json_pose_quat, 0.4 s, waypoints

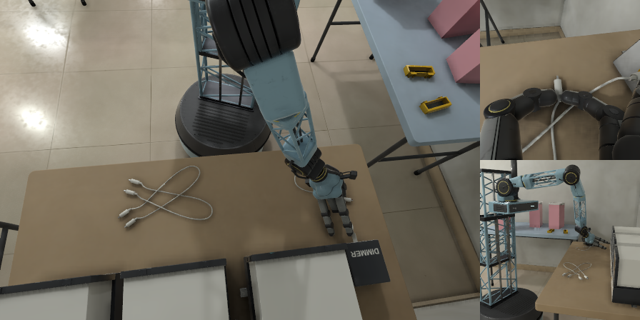R 548 559 10, 11 74 -66, 99 -3 13, 5, tips 0 -17 158, 30 124 157, 0 12 161, -30 124 157. Camera 859 191 883, -38 -2 -92, -22 97 7
{"arm": {"position": [0.548, 0.559, 0.010], "rotation": [0.240, -0.634, -0.656, -0.333], "gripper": 0.005, "thumb": [0.000, -0.017, 0.158], "index": [0.030, 0.124, 0.157], "middle": [0.000, 0.012, 0.161], "ring": [-0.030, 0.124, 0.157]}}

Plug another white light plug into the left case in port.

{"arm": {"position": [0.548, 0.559, 0.007], "gripper": 0.000, "thumb": [0.000, -0.003, 0.150], "index": [0.030, 0.111, 0.168], "middle": [0.000, -0.010, 0.147], "ring": [-0.030, 0.113, 0.166]}}
